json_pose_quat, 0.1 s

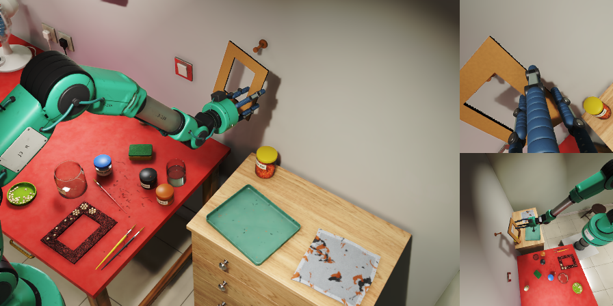R 933 -273 521, 95 -24 -18, -27 -95 -15, 55. Camera -252 -751 1660, 61 28 -74, 46 -89 3
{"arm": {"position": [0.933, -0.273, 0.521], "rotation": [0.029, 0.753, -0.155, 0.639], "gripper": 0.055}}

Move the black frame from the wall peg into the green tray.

{"arm": {"position": [0.905, -0.278, 0.501], "rotation": [0.010, 0.774, -0.222, 0.592], "gripper": 0.046}}
